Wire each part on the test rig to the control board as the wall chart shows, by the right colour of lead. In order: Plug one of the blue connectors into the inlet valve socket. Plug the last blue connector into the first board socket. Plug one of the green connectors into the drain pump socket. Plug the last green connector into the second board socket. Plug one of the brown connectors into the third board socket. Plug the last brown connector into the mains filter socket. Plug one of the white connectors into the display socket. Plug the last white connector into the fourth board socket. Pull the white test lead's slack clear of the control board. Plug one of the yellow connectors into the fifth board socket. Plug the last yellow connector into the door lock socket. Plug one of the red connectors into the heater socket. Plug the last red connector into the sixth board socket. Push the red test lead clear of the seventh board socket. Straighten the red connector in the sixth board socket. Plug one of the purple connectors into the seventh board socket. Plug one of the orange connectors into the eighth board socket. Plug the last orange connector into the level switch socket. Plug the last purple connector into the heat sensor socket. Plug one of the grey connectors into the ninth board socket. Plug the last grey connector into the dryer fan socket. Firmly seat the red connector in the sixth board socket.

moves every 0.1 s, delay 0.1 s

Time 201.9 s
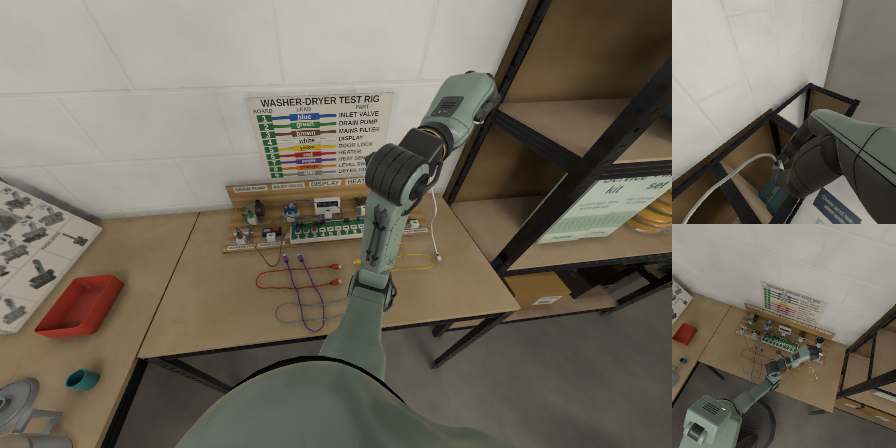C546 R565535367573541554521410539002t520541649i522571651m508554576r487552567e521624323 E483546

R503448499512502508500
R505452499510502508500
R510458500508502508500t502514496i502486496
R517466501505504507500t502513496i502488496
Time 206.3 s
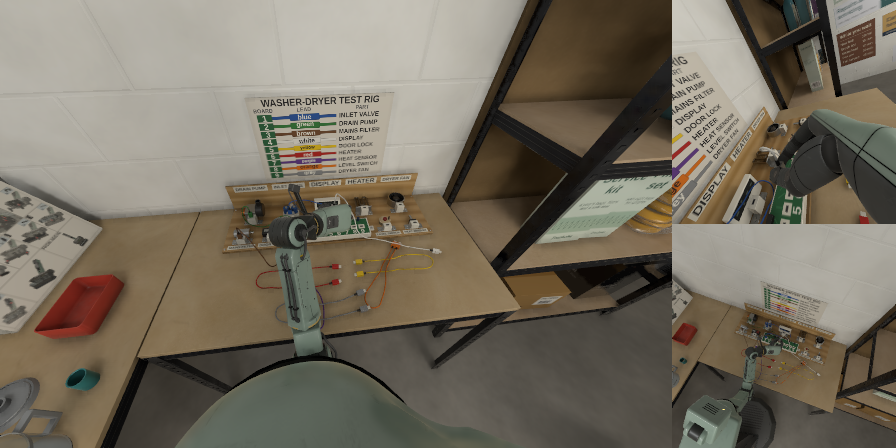C546 R494625397490555583599508506001t524542649i521570651m508554576r487552567e484657287 E483546

R490530546491503502500t500525490i505474489
R494532539489502499500
R496528528489501498500
R498522518491500498500t499525491
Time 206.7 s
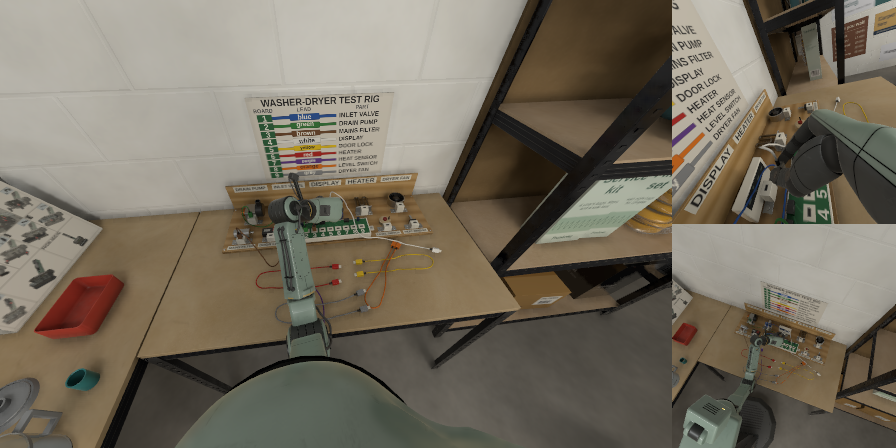C546 R490639413493566575600509501001t523542649i521570651m508554576r487552567e481650299 E483546

R500515510494500498500
R500512506496500499500
R500510506496500499500t501524491i505475490
R500509506496500499500t501517495i503483494
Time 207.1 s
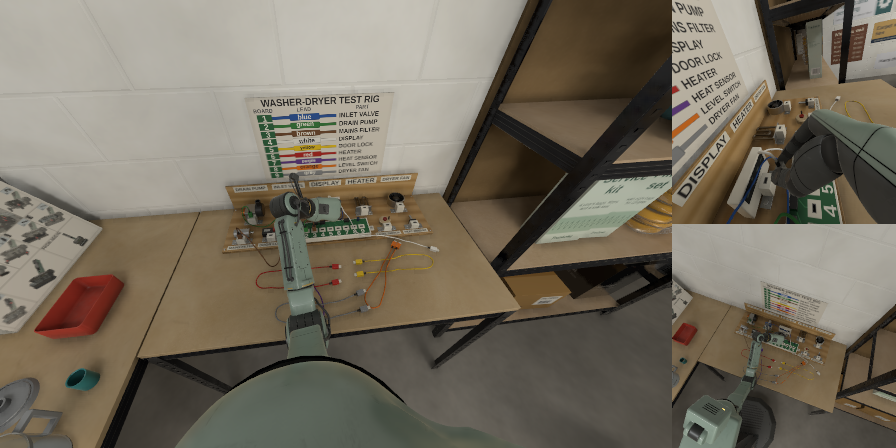C546 R490645417495572569600507500001t520542649i526570651m508554576r487552567e480648302 E483546

R500506503t501512496i498487495
Rt505511497i494487495
Ri499487496
Ri501488496
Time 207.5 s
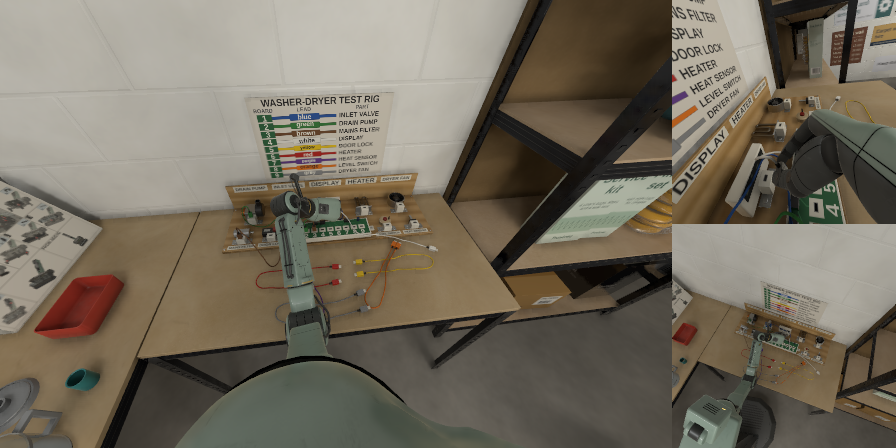C546 R490647418495573568600507500003t520541649i522570651m508554576r487552567e480647303 E483546

hold
hold
R500502504503499500500
R499504508507499500500
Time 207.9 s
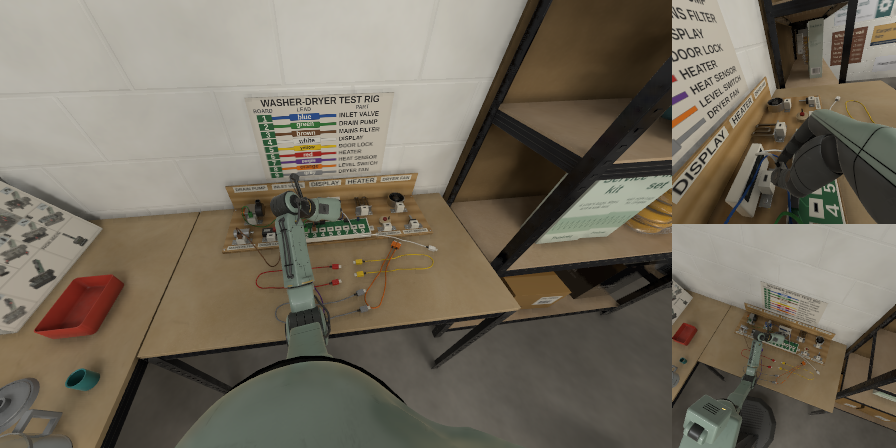C546 R490647419495572569600507501003t521541649i522570651m508554576r487552567e480647302 E483546

R499505510510499500500t502515496i502487496
R499506510511499500500t502513496i502488496
R500506511512499500500t502514496i502486496
R500506511511500500500t501517494i502484494
